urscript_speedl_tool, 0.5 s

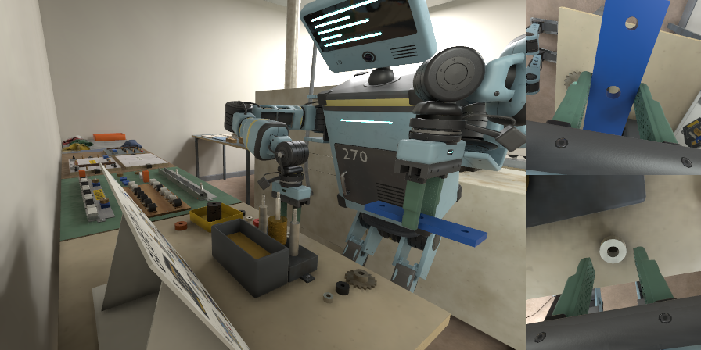R 82 325 726, 0 100 0, -60 1 80, 42. L 249 161 396, -2 100 0, -82 -2 -58, 44. Base. Camera 369, 0 24 97, 100 -2 0

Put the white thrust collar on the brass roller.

speedl(in_tool([0.001, 0.000, 0.049, 0.00, 0.00, 0.00]), a=5) # right
rq_move(159) # right
speedl(in_tool([0.000, 0.000, 0.000, 0.00, 0.00, 0.00]), a=5) # left
rq_move(179) # left
set_base([0.000, 0.000, 0.000])
